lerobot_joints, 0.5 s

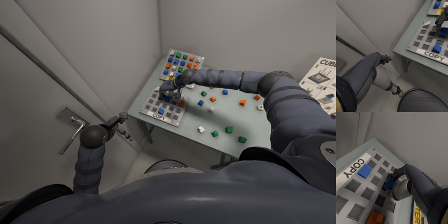R joints 65 37 -92 89 74 -36 -7, 542 -79 46, 0 0 -100, 51 86 0, 23, tips 15 28 124, 24 66 125, 6 66 125, -10 42 56, -22 42 51. L joints -14 13 -14 140 1 -93 49, 355 154 93, -5 -32 -94, -91 -37 17, 96, tips 15 12 123, 21 -106 124, 4 -106 125, -13 -107 122, -28 -104 102. Torso joints 739. Base. Camera 115 -11 652, 47 -8 -88, -17 -99 0
{"right_j1.pos": 64.7, "right_j2.pos": 37.0, "right_j3.pos": -92.1, "right_j4.pos": 88.6, "right_j5.pos": 73.8, "right_j6.pos": -35.8, "right_j7.pos": -7.0, "right_grip.pos": 24, "right_thumb_x.pos": 15.1, "right_thumb_y.pos": 28.0, "right_thumb_z.pos": 124.1, "right_index_x.pos": 23.9, "right_index_y.pos": 66.1, "right_index_z.pos": 125.4, "right_middle_x.pos": 6.5, "right_middle_y.pos": 65.7, "right_middle_z.pos": 125.3, "right_ring_x.pos": -9.9, "right_ring_y.pos": 42.2, "right_ring_z.pos": 55.9, "right_little_x.pos": -21.9, "right_little_y.pos": 42.1, "right_little_z.pos": 50.8, "left_j1.pos": -14.1, "left_j2.pos": 13.1, "left_j3.pos": -14.5, "left_j4.pos": 139.8, "left_j5.pos": 0.8, "left_j6.pos": -92.7, "left_j7.pos": 48.7, "left_grip.pos": 100, "left_thumb_x.pos": 15.0, "left_thumb_y.pos": 12.0, "left_thumb_z.pos": 123.1, "left_index_x.pos": 21.1, "left_index_y.pos": -105.7, "left_index_z.pos": 124.2, "left_middle_x.pos": 4.0, "left_middle_y.pos": -106.2, "left_middle_z.pos": 125.3, "left_ring_x.pos": -12.6, "left_ring_y.pos": -106.9, "left_ring_z.pos": 121.5, "left_little_x.pos": -28.2, "left_little_y.pos": -104.4, "left_little_z.pos": 102.2, "t1.pos": 739.0, "forward.pos": 0.0, "left.pos": 0.0, "turn_left.pos": 0.0}

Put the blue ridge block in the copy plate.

{"right_j1.pos": 64.1, "right_j2.pos": 36.8, "right_j3.pos": -92.1, "right_j4.pos": 88.0, "right_j5.pos": 73.7, "right_j6.pos": -35.3, "right_j7.pos": -7.5, "right_grip.pos": 8, "right_thumb_x.pos": 16.3, "right_thumb_y.pos": 44.4, "right_thumb_z.pos": 119.2, "right_index_x.pos": 22.7, "right_index_y.pos": 57.5, "right_index_z.pos": 123.3, "right_middle_x.pos": 6.0, "right_middle_y.pos": 56.9, "right_middle_z.pos": 122.2, "right_ring_x.pos": -10.4, "right_ring_y.pos": 41.7, "right_ring_z.pos": 56.5, "right_little_x.pos": -21.5, "right_little_y.pos": 42.2, "right_little_z.pos": 50.7, "left_j1.pos": -14.1, "left_j2.pos": 13.1, "left_j3.pos": -14.5, "left_j4.pos": 139.8, "left_j5.pos": 0.9, "left_j6.pos": -92.7, "left_j7.pos": 48.7, "left_grip.pos": 100, "left_thumb_x.pos": 15.0, "left_thumb_y.pos": 12.0, "left_thumb_z.pos": 123.1, "left_index_x.pos": 21.1, "left_index_y.pos": -105.7, "left_index_z.pos": 124.2, "left_middle_x.pos": 4.0, "left_middle_y.pos": -106.2, "left_middle_z.pos": 125.3, "left_ring_x.pos": -12.6, "left_ring_y.pos": -106.9, "left_ring_z.pos": 121.5, "left_little_x.pos": -28.2, "left_little_y.pos": -104.4, "left_little_z.pos": 102.2, "t1.pos": 739.0, "forward.pos": -0.1, "left.pos": 0.0, "turn_left.pos": 0.0}
